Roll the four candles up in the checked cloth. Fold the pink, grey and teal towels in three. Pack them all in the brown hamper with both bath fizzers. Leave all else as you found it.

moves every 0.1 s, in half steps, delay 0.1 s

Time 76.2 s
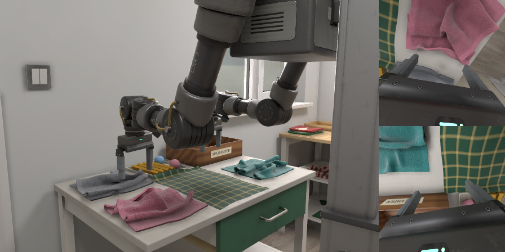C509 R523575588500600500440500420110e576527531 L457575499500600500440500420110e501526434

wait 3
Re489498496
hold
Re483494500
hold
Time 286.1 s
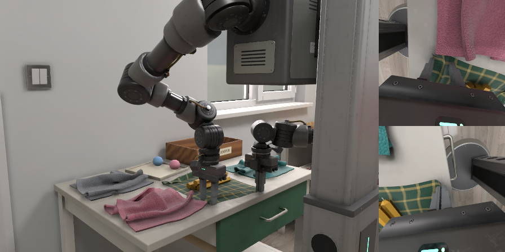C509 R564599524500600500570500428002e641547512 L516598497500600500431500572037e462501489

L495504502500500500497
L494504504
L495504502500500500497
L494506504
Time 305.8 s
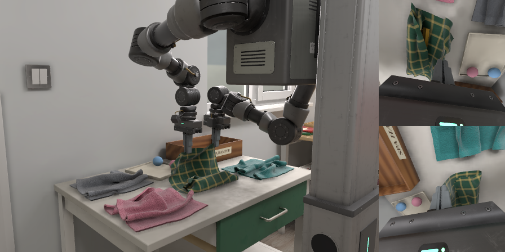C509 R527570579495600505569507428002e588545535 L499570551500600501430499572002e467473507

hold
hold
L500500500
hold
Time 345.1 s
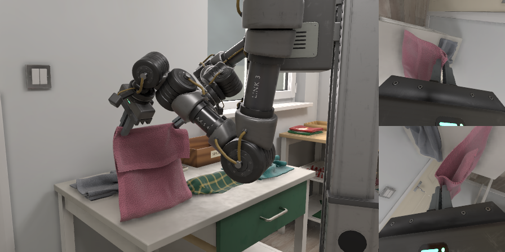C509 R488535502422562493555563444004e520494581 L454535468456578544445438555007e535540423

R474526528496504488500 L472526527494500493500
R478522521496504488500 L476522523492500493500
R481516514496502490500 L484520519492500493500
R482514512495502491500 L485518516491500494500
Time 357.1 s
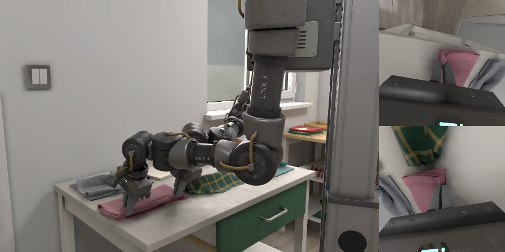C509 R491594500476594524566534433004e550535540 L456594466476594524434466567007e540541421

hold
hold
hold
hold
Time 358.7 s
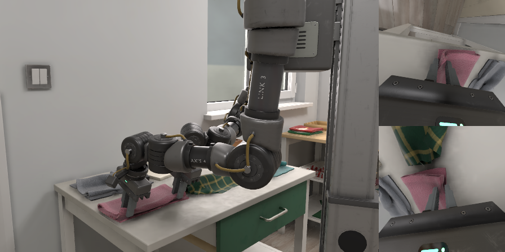C509 R491594500477594525566534433016e550535540 L456594466476594524434466567019e538541417

hold
Re514502514
hold
Re514502512
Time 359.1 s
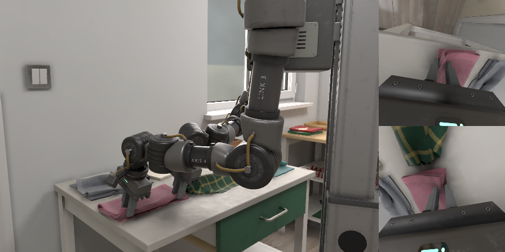C509 R491594500477594525566534433016e552536543 L456594466476594524434466567019e538542417

L500500500
R502500501499500502508 L501500498500500500506
R504498495 L504498495e502502490
R507494492e505502504 L507494492e504502489
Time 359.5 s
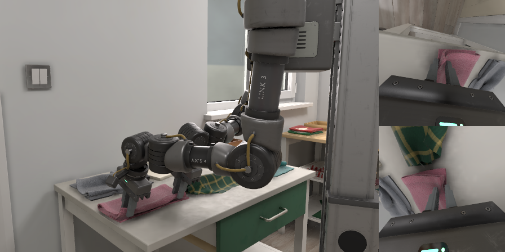C509 R491594500476594524566534433016e554536545 L456594466476594524434466567019e538541417

R510486491 L508486490e507500494
R509478493498500499500 L507478492499500497500
R506468496495500496500 L507468494497500497500
R501462503495500496500 L498460499495500496500
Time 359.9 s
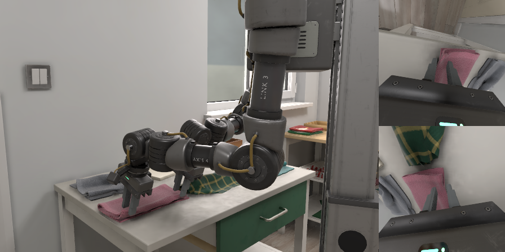C509 R493590499476594524566534433024e554536546 L458590464477594524434467567025e539542416

R493456512493500501500 L488456508
R484454530491498505500 L472454521
R473456550493496508500 L459456537
R466462564494496509500 L446460547
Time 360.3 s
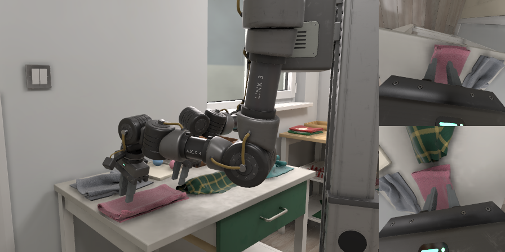C509 R490581503475595518566531432024e557536547 L454581467478595522433469568025e535541418

R459470570 L440470551502500501500
R454478576502500505500 L435478554503500503500
R450482581506500507500 L430482560507500505500
R453488580508500507500 L430486560506500507500
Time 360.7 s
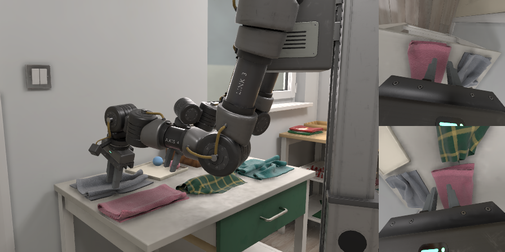C509 R482575517470594517566533432024e561537551 L442575478477595523434468568025e522538426

R459494570507500505500 L440490553506500507500
R471496551505500504500 L458496535
R486498524 L481498516
L497498503502500501500
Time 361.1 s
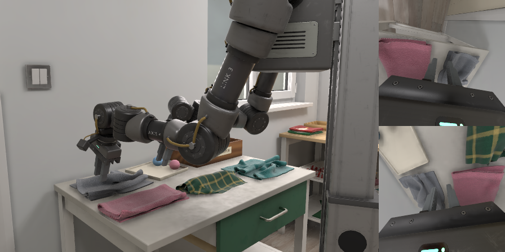C509 R474574530467592520565537434024e561536553 L430574487474593526435463567025e510533431

hold
hold
hold
R497500497 L499500497500498500500 B500500499
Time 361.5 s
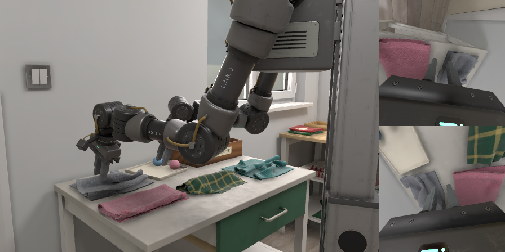C509 R474574530467592521565538434024e561536553 L431574487474593527435463566025e510533432

R496500494 L498500495 B500500496
R497498492500498500500 L497500490 B500500492
R497498492 L498500488500498500500 B500500488
R495500491500498500500 L499500487 B500500484
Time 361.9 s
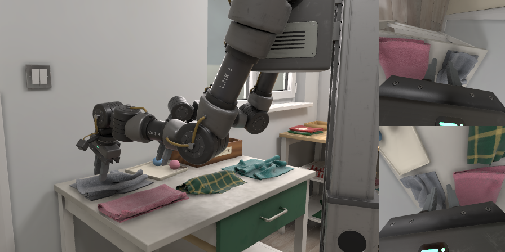C509 R474574531467592521564538433024e561536553 L430574488474593527435463566025e510533432

R492500488500496500500 L497500481500496500500 B500500482
R488500482500494500500 L495500474500494500500 B500500480
R484500474500494500500 L494500467500494500500 B500500479
R483500472500492500500 L493500463500494500500 B500500478
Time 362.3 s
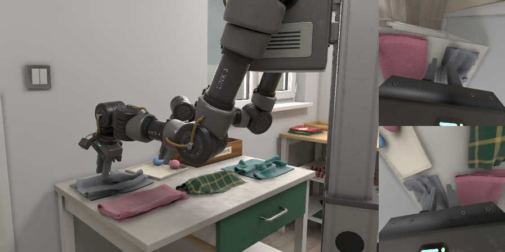C509 R476574534468592522563538432024e564536553 L431574492475593528437463568025e509533434

R481500473500492500500 L493500458500492500500 B500500477
R479498472500492500500 L491500458500492500500 B500500477
R480498470500492500500 L490500459500492500500 B500500479
R480500468500492500500 L491500458500492500500 B500500481
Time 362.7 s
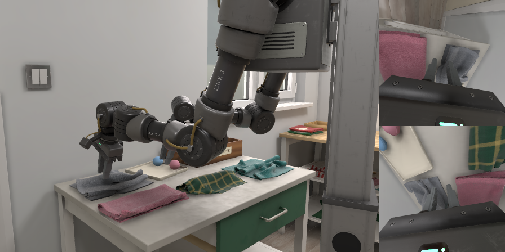C509 R477574535468592522562538431024e566536551 L431574493475593528438463569025e509535436

R480500468500492500500 L492500456500492500500 B500500483
R481500473500492500500 L492500460500492500500 B500500486
R484498476500492500500 L494500467500492500500 B500500489
R486500481500494500500 L494500472500494500500 B500500492
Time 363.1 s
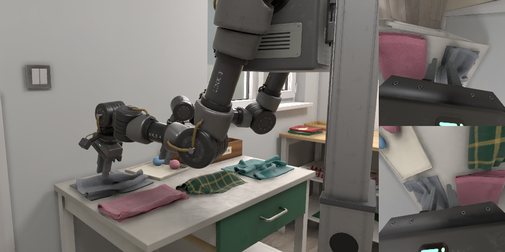C509 R476574534468592522563538432024e566535548 L431574492475593528437462568025e510536437

R489500485 L495500476499496502500
R491500485500496500500 L497500481499496502500
R493500486 L498500484
R495500491 L498500488
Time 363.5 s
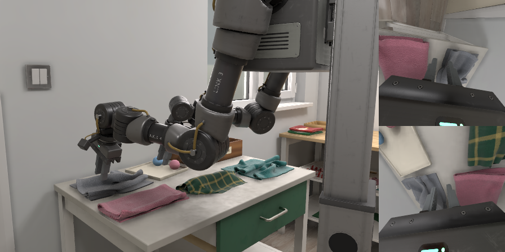C509 R475574532468592521564538433024e565535546 L431574489474593527436462567025e511537435

R497500497 L499500493
hold
hold
hold
L500498500
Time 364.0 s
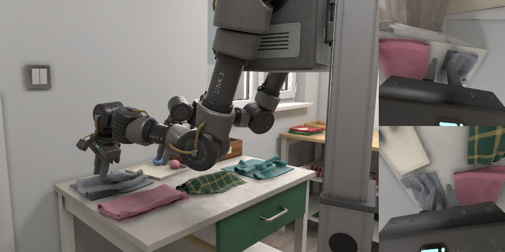C509 R474574531468592521564538433024e564534546 L430574488474593527436462567025e511537435

R500498500e497508501 Le499508504
Re496518500 L500498500e500518506
Re495526502 Le498526510
Re493530501 Le497530512
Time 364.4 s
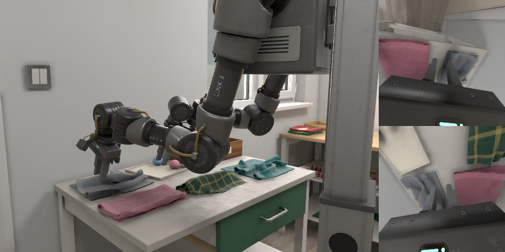C509 R474574531468592521564538433024e564536546 L430574488474593527436462566025e511539436

Re491534501 Le495534513
Re489536500 Le495536513
Re488534502 Le495534513
Re489530500 L500500500e495530513
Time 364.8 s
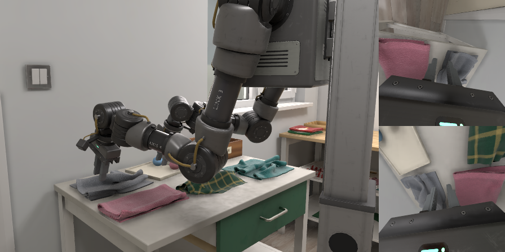C509 R474574531468592521564538433024e562543546 L430574488473593527436462566025e510546438

Re491526501 Le496524511
R501502498
R501502498e496510500 L500500500e497510503
hold
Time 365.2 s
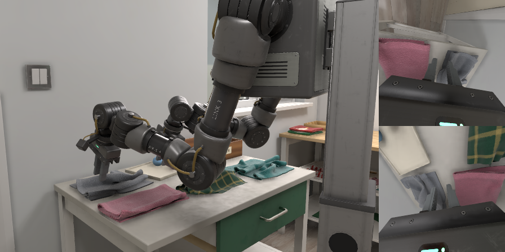C509 R474574531468592521564538433024e560548546 L430574488474593527436462566025e509551440

hold
hold
hold
R500502500 L500502500
R500512500e500512500 L500512500e500512500
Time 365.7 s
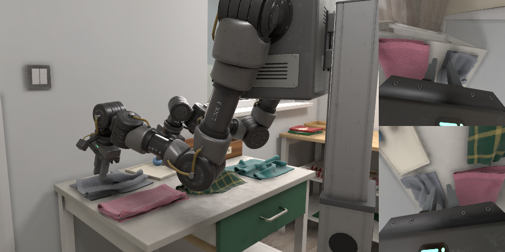C509 R474574531468592521564538433024e560549546 L430574488474593527436462567025e509551440

R500528500e500528500 L500528500e500528500
R500540500e500542500 L500542500e500542500
R499540502e500540500 L500540500e500540500
R500528500e500530500 L500528500e500530500
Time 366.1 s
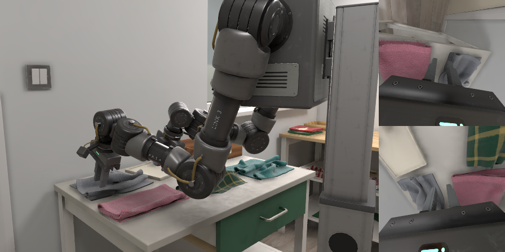C509 R474580531468592521564538433024e560554546 L430580488474593527436462567025e509556440

hold
hold
R500500500
hold
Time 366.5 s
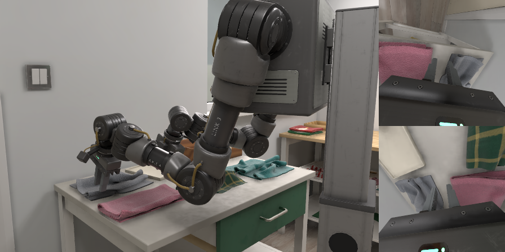C509 R474582531468592521564538433024e560557546 L430582488473593527436462566025e509560440

L500502500
L500502500500500500526
R491498507498500495500 L494500510497500497500
R477498519494500489500 L486498524492500493500
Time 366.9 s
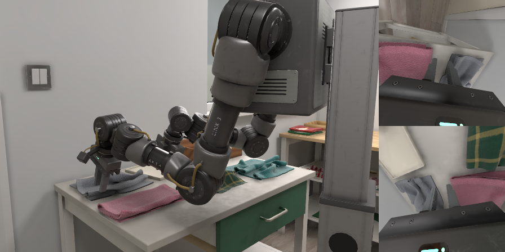C509 R474583531468592521564538433024e560557546 L430583488474593527436462567028e509560440

R459498531490500483500 L475500546486500486500
R447500541486502477500 L465502559481500482500
R442500543484502476500 L462502562479498478500
R445502540484500476500 L463502559480498479500
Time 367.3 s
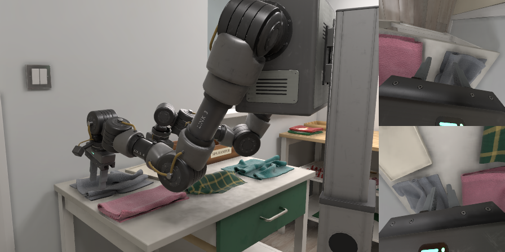C509 R465582538481597513568523430024e551555538 L425583498484597517432477570051e497554445

R449506535485500479500 L467506556481500482500
R452508533487500480500 L468510552483500484500
R459510527492500484500 L473514541486500488500
R469508518494500489500 L480514529491500490500
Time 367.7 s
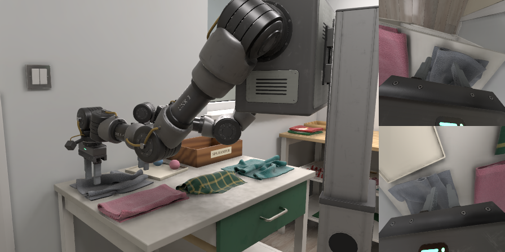C509 R455584545497600502570504429024e535544535 L417584509497600503430495571051e480539456

R484506508496502494500 L491510516496500494500
hold
hold
hold
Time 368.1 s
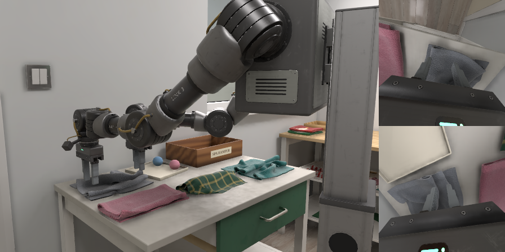C509 R452585546501600500570499429024e528537536 L415586512500600500430500571051e474530461

hold
R500508500 L500508500498500499500
R501516498498500499500 L501514503496502499500
R503524497496498499500 L503518503495502496500
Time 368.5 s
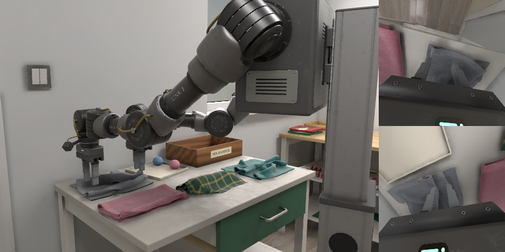C509 R452586546501600500570500428024e528537536 L416587512500600500430501571051e474530461

R502528494494498498500 L503520503
R501528496497500497500 L501520503497500497500
R501524498 L502518501
R502520501498500499500 L502512501498500499500
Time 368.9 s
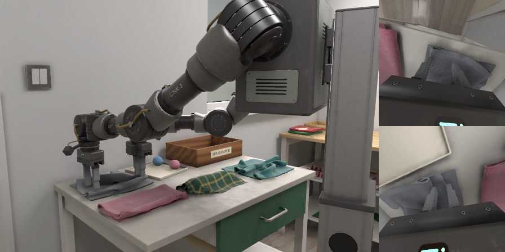C509 R452591546503600497570496429024e528537535 L416591512503600497430504572051e472527463

R503518499498500499500 L502510501498500499500
R500512500 L500506500
R500508500 L500504500
R500504500
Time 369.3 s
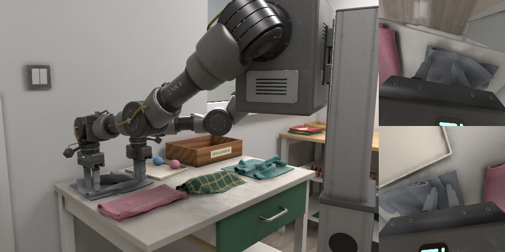C509 R452595546503600497570495429024e527536535 L416593512503600496431505572051e471524464

hold
hold
R497500501498500499521
R496502505
R493500506499500497500 L500502500
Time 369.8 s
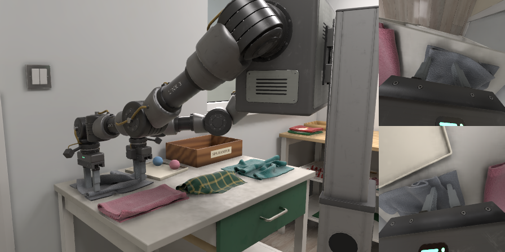C509 R452595546503600496570495429034e527536535 L416593512503600496431505572051e471524464

R493500508499500497500 L502504501500498500500
R493500508 L502504501
R495502507498500499500 L502504501
R495500507 L500504500
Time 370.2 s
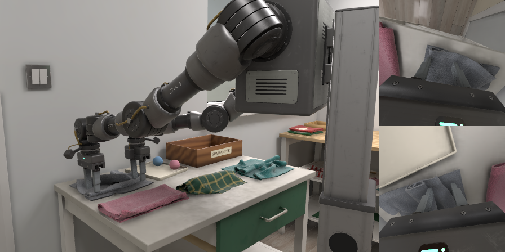C509 R451595547505600495570493429045e525533536 L416594512504600496430505571051e471524464

R494500504 L500506500
R497502503 L500506500
R497504503 L500508500
L500506500
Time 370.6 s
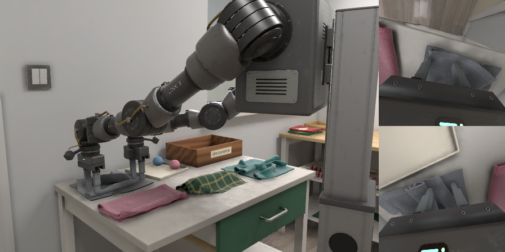C509 R450596548505600495570493429045e523531537 L416595512504600496430505571051e471524464

R499502504 L500506500
R499502502
hold
hold
hold
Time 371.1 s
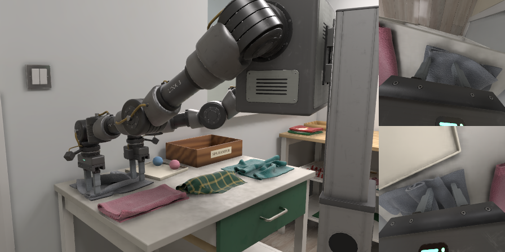C509 R450596548505600495570493429045e523531537 L416595513504600496430506571051e471523464

R500502500
R500504500 L501506498
R500506500
R500506500
R500506500
hold
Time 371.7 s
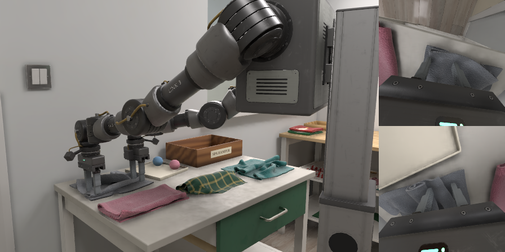C509 R450597548504600495570493429045e523531537 L417596513504600496430506571051e471523464

L498506499
hold
hold
hold
R500498500499500497500
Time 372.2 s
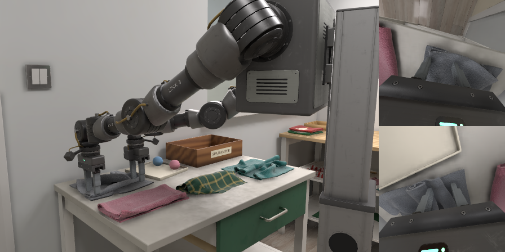C509 R450597548504600495570493429045e523531537 L417596513504600496430506571051e471523465

R498492499497500497500 L499502497501500498500
R497486501497500497500
R497484501 L498502499499502497500
R498488499499500497500 L500502500
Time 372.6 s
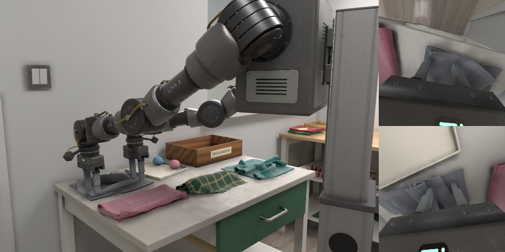C509 R449595548506600494570491429045e522530537 L416595512505600496430506571051e470523464

L500500500
hold
R500500500
hold
hold
